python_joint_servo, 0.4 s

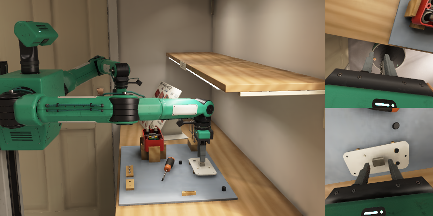R joints 92 10 -101 51 -81 83 -144, 762 -75 62, -1 1 -100, -8 100 1, 48. L joints 115 67 -103 134 -76 91 -107, 400 279 178, 0 0 -100, 11 -99 0, 26. Torso joints 607. Base. Camera 594 -1499 577, 1 98 -21, 100 -1 -1
right.servo_j([1.603, 0.177, -1.764, 0.894, -1.415, 1.444, -2.514])
right.gripper.move(0.048)
left.servo_j([2.015, 1.163, -1.796, 2.343, -1.320, 1.583, -1.873])
left.gripper.move(0.026)
torso.move(0.607)
base.move(0.000, 0.000, 0.000)

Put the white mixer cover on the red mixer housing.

right.servo_j([1.603, 0.180, -1.764, 0.895, -1.415, 1.444, -2.516])
left.servo_j([2.014, 1.159, -1.796, 2.342, -1.320, 1.582, -1.871])
